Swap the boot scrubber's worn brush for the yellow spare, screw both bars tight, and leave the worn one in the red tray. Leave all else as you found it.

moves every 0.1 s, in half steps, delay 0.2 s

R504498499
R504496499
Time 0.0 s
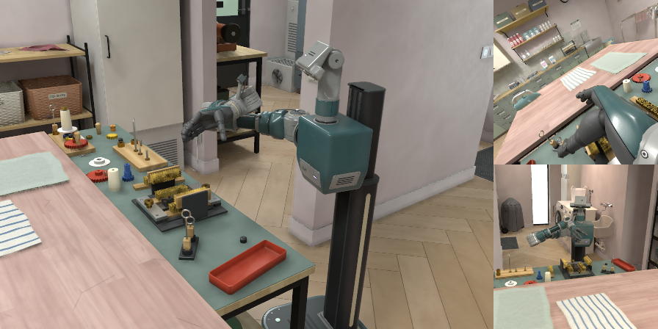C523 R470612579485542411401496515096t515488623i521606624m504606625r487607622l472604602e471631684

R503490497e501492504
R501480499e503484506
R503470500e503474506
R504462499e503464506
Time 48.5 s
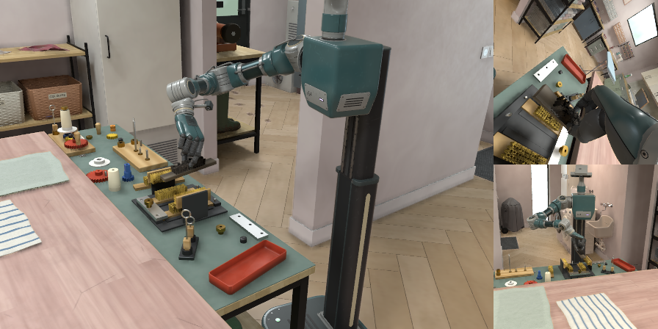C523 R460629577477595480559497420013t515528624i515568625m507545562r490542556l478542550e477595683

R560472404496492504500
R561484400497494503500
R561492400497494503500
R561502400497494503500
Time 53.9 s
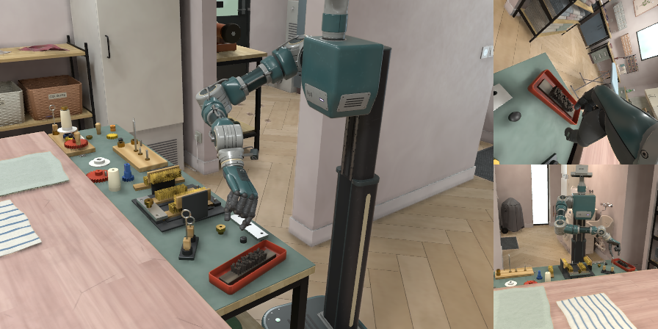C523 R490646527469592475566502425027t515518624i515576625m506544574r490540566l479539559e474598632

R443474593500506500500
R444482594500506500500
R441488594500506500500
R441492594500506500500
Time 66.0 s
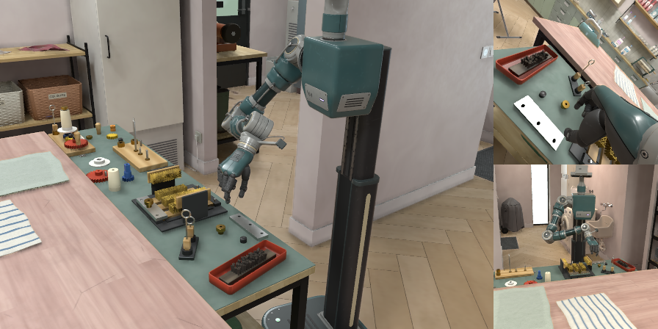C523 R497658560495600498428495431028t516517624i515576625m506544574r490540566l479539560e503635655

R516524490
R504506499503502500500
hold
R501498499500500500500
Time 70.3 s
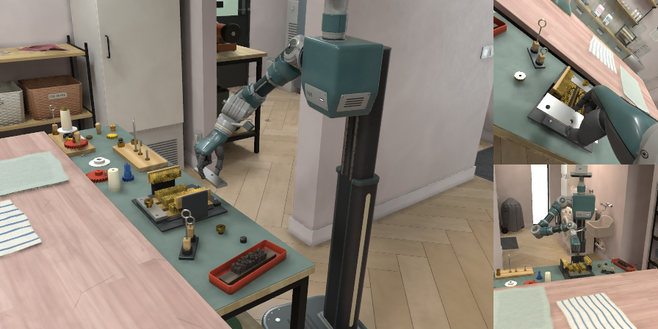C523 R469654598499600500416500445021t515522624i515569625m507545563r490543556l478541551e500619692

R500524503
hold
hold
hold
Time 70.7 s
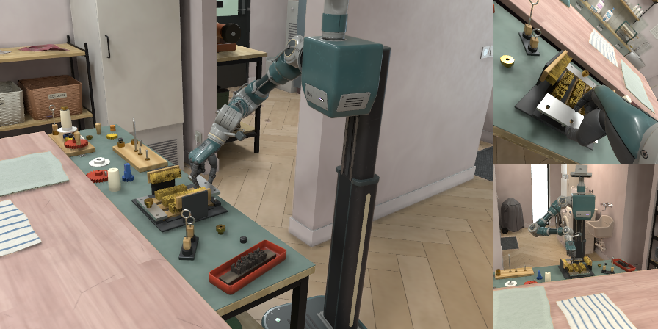C523 R467660600499600500416500445021t515522624i515569625m507545563r490543556l478541551e502619695

R503500497
R503504497500498500500
R501508499
R503510500
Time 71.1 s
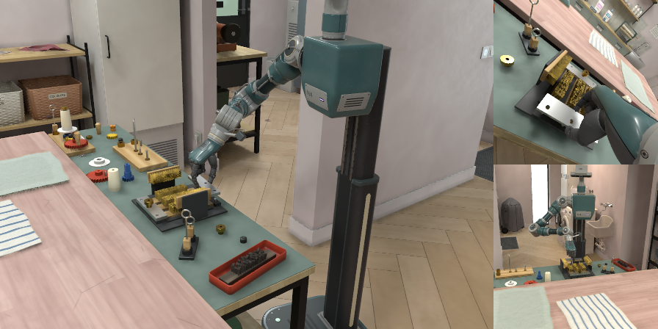C523 R467660600499600500416500445021t515522624i515569625m507545563r490543556l478541551e502619695

R503510500
R503510497
R501508499
R501508499
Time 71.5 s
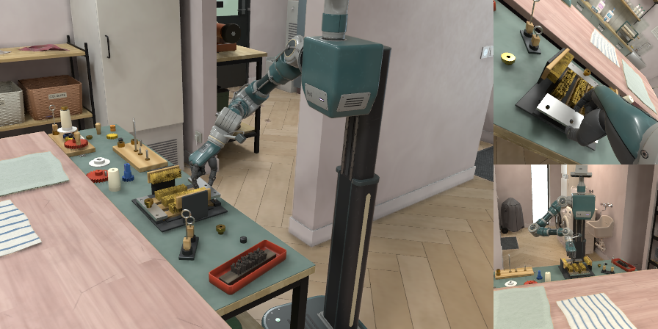C523 R467663600499600500417500445021t515522624i515569625m507545563r490543556l478541551e503620695

R503510500
R504510499
R503508497
R501508499
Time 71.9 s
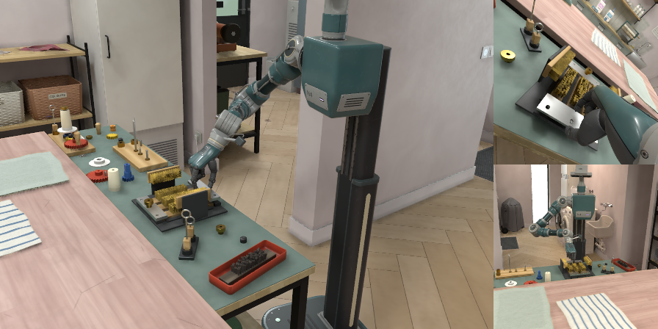C523 R467665600499600500417500445021t515522624i515569625m507545563r490543556l478541551e504620695

R501510499
R503510500
R504506499
hold
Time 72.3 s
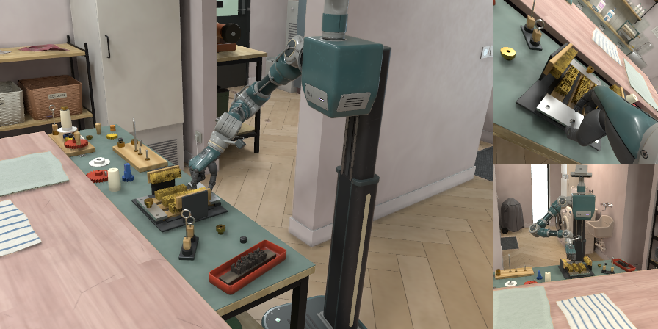C523 R467667600499600500417500445021t515522624i515569625m507545563r490543556l478541551e504621695

R501500499
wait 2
Rt500505499i501494499
R504498499t500501500i500500501
Rt500499500i500501500
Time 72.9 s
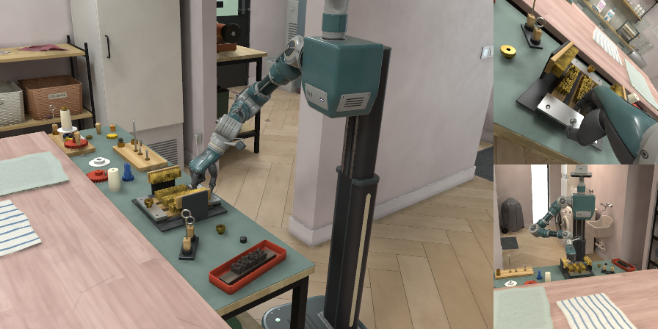C523 R467668600499600500417500445021t515521624i515569625m507545563r490543556l478541551e505621695

Rt500498500i500502500
R503500500t500498500i500502499
Rt500498500
R501496499t500499500
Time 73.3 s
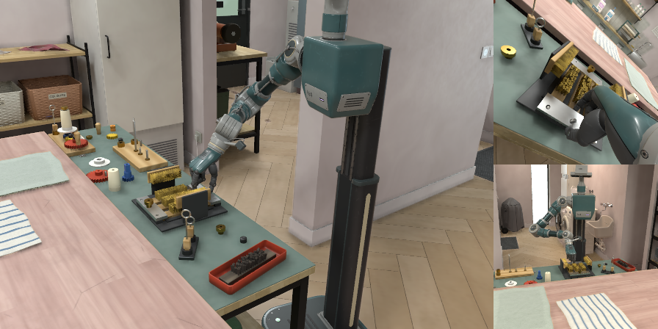C523 R468668600499600500417500445024t515519624i515571625m507545563r490543556l478541551e505621695

R501478499497500500500t500501500
R501456499496496501500
R503428500497486500500i500502500m500499502r500499502l500499502
R506412494500474500500m500499506r500497503
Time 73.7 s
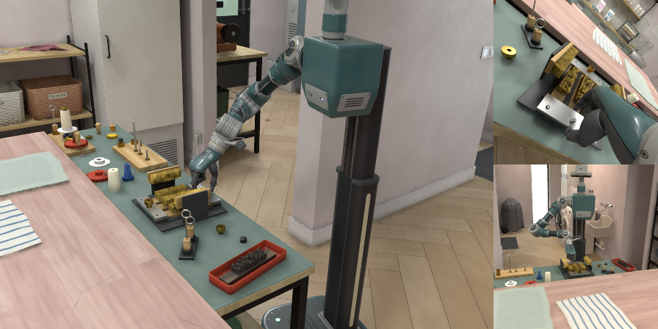C523 R467665600499600499417499445025t515519624i515572625m507545563r490543556l478541551e504620696

R511418469501456501500m500499508r500498506l500498505
R519436442501442501500m500499507r500499504
R526458421501434501500m500500505r500500503
R530476414501432501500m500500503r500500502l501500502
